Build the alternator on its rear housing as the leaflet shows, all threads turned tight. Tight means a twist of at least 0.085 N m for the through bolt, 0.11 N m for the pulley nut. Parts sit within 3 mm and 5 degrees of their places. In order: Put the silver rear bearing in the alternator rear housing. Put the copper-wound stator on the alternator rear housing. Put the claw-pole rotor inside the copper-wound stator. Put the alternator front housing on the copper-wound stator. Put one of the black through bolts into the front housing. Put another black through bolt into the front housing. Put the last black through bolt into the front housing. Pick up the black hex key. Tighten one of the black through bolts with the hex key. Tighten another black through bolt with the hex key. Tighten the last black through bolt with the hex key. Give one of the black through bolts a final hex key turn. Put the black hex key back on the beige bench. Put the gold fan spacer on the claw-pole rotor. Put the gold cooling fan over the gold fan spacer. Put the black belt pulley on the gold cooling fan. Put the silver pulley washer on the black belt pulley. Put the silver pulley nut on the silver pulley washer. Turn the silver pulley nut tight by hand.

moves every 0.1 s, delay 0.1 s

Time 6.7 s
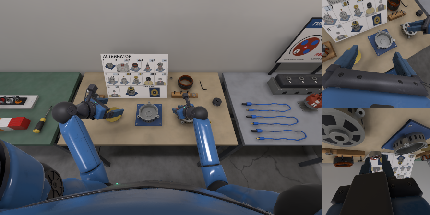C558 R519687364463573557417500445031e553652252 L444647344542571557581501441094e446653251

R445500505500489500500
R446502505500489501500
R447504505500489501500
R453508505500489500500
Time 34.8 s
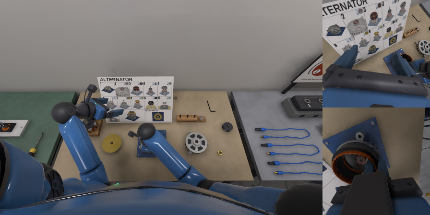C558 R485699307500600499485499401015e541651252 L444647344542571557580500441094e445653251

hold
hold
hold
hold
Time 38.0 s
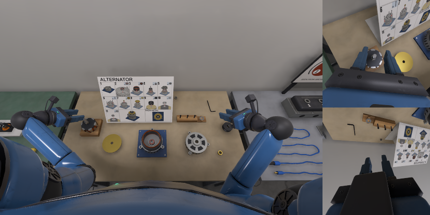C558 R573648334467570563412500453030e557653242 L392670344542574552578500437044e426649265

hold
R499500501 L500500501
hold
hold
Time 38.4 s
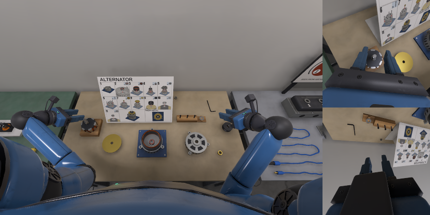C558 R573648334467570563412500453030e557653242 L392670344542574552578500437044e426649265

hold
L500505500499500500500
L500512500
L500517500
L500521500
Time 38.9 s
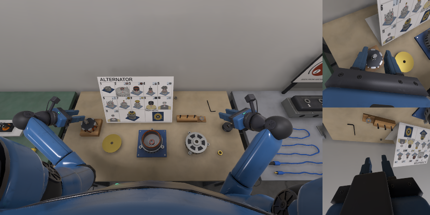C558 R573648334467570563412500453030e557653242 L392672344542574552578500437044e426649265

L500524500
L501526499
L501526499
L500525500
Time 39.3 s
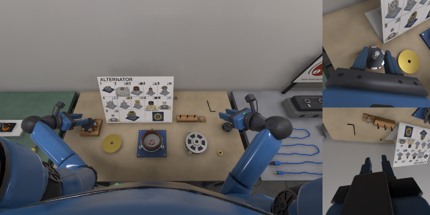C558 R573648334467570563412500453030e557653242 L392683344543574552578499437044e428650263

L500520500
L500514500
L500507499
hold
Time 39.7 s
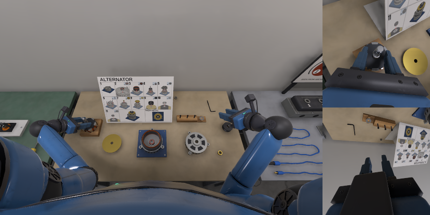C558 R573648334467570563412500453030e557653242 L392692344543574552578499437044e429650263

hold
L500500500500500500460
L500500500500500500460
L500499500500500500460
hold
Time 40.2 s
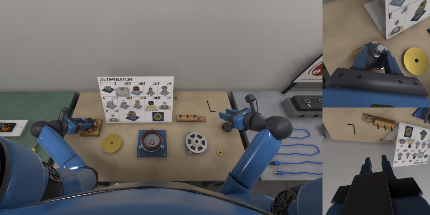C558 R573648334467570563412500453030e557653242 L392692344542574552578500437044e429650263

L500500500
hold
hold
hold
L500500500500500500466
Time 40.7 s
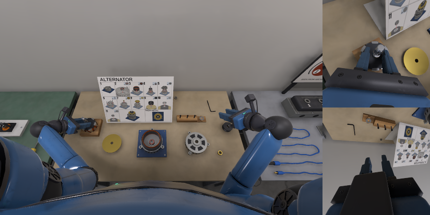C558 R573648334467570563412500453030e557653242 L392693344542574552578499437027e429650263

hold
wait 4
L500488500
L501476501
L508461507499500500500
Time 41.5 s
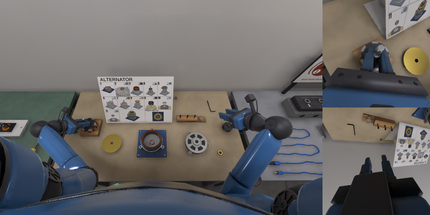C558 R573648334467570563412500453030e557653242 L393692344542575551578499437019e429650262

L516449510499500501500
L528452511499500501500
L538463510498499501500
L545473507498499501500
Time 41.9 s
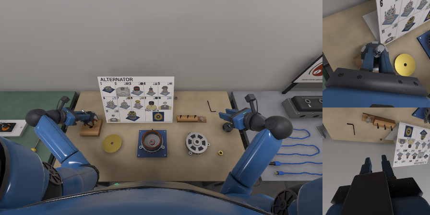C558 R573648334467571563412500453030e558653242 L402674349540578547578497438018e432650265

L546476503499499501500
L547479499499500501500
L548482495499500501500
L549483492
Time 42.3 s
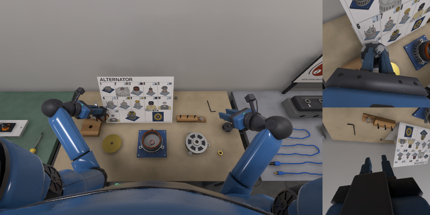C558 R573648334467571563412500453030e557653242 L420668350538581545579497439018e438651262

L549484490501499500500
L548486488501499501500
L548488486
L548489483501500500500
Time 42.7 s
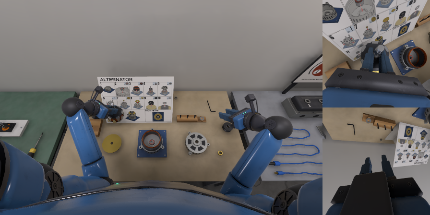C558 R573648334467571563412500453030e557653242 L442663347536582545580498440018e445653254

L547489481502500500500
L546490478
L545492477503500499500
L544496475503500498500
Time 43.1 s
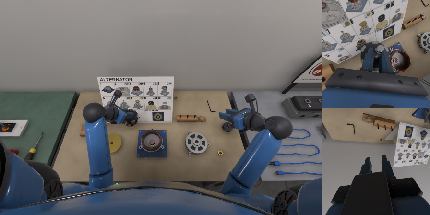C558 R573648334467571563412500453030e557653242 L466661338535582546580500440018e447653240

L542499472503501498500
L538505470504501498500
L532513470505501497500
L518519473504502496500
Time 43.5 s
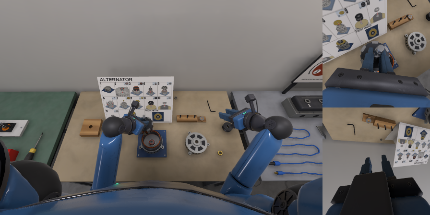C558 R573648334467570563412500453030e557653242 L482664328537579549580501440018e443651229

L506521478503502496500
L500515487
L498507495
L498500499
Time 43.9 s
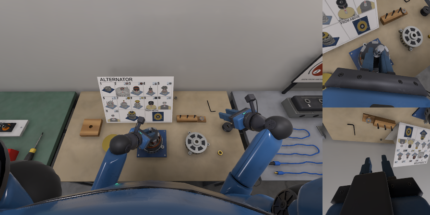C558 R573648334467570563412500453030e557653242 L488674320541576551579499438018e436647217

L499497499
hold
L500494498502500499500
hold
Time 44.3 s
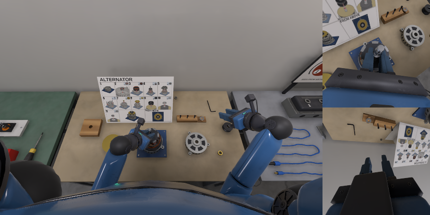C558 R573648334467570563412500453030e557653242 L487675319541576551579499438018e436647216

L499495498
hold
L500497499
L500500498501500500500
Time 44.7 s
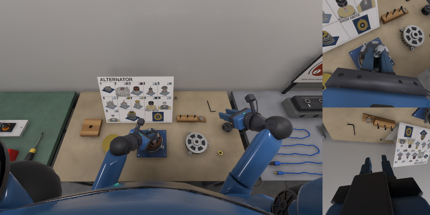C558 R573648334467570563412500453030e557653242 L487675320541575552579500438018e436647215

L500505497
L499509497
L499510498
L499509498
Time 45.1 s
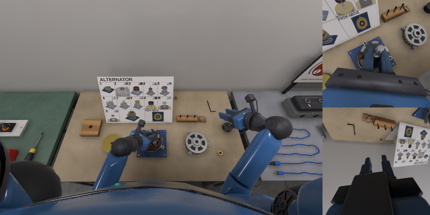C558 R573648334467570563412500453030e557653242 L487680319541575552579500438018e435646215

L499507498
L499506498
L500504498
L500504498
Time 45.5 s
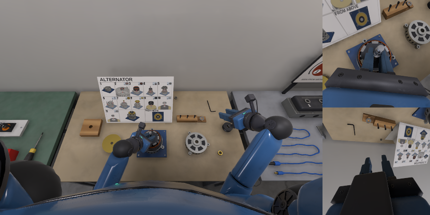C558 R573648334467570563412500453030e557653242 L487685320541575552579500438018e435646214

L499503498
L499502498
L500499498
L500497498
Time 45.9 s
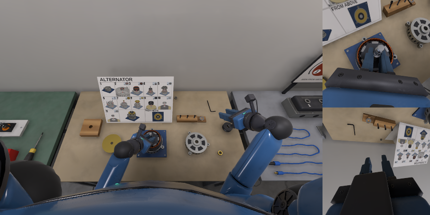C558 R573648334467570563412500453030e557653242 L487689320541575552579500438018e435646214

hold
hold
L499495498
hold
L500495499
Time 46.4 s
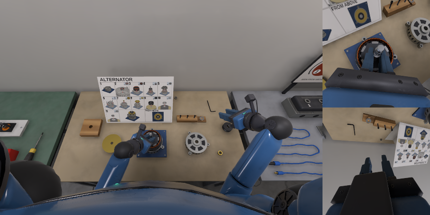C558 R573648334467570563412500453030e557653242 L487689319541575552579500438018e435646214

hold
L499495498
hold
hold
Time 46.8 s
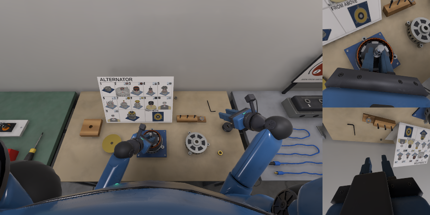C558 R573648334467570563412500453030e557653242 L487689319541575552579500438018e435646214

hold
L500499499500500500515
hold
hold
hold
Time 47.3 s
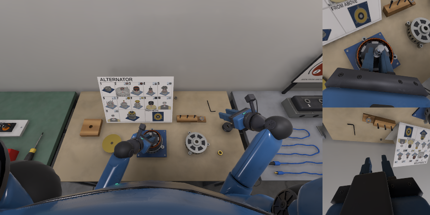C558 R573648334467570563412500453030e557653242 L487689320541575552579500438018e435646215

hold
hold
hold
hold
hold
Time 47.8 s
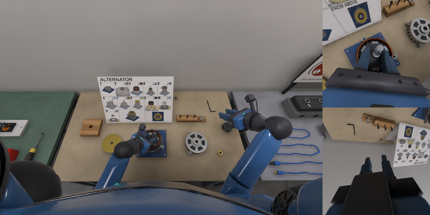C558 R573648334467570563412500453030e557653242 L487689320541575552579500438033e435646214

hold
R499499499500500500532 L500498500
R491498495500496499500 L500489500
R482498491500491499500 L501478500
R473503486499487500500 L501465500
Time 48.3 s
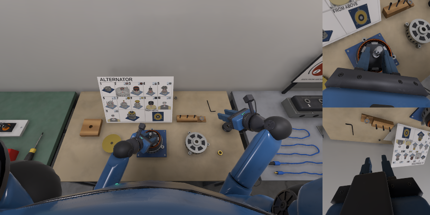C558 R570647332465571561414501450032e556653242 L487685320541575552579500438033e435646214

R467510483499483499500 L499455501
R469520484499481499500 L493453504501500499500
R474529486499481499500 L486455508
R480534489499481500500 L475463514501499499500
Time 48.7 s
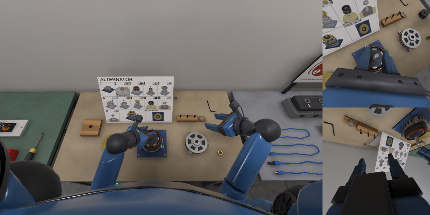C558 R555656325450572547432501426062e553653236 L484664321542574553579500438033e439648219

R485537491499481500500 L466471520
R489539493499481499500 L461478523501499499500
R491540494500481499500 L459482524
R494540495500482499500 L457486525501499500500
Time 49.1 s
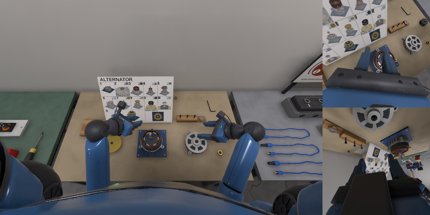C558 R550674321439573530457501410062e552653234 L467653331542573554579499439033e449652231

R496539495499482499500 L457489525502499499500
R497536496499483499500 L459491523
R498531497500486499500 L462493521501499500500
R499522498500491499500 L471495516501499500500
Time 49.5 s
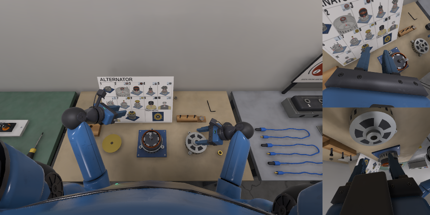C558 R548690319434574513481501402062e555653239 L449649341543571556580500440033e447653247

R501513499 L482497510
R501506499 L491498504500499500500
R500502499500500499500
hold
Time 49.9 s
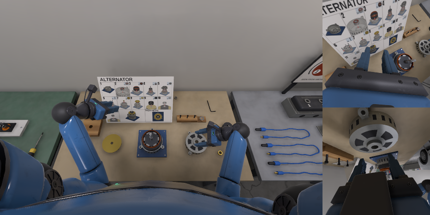C558 R548694319434574511484501401062e555653240 L444648344542571557581499441033e446653251

L501500500
hold
hold
R501504500
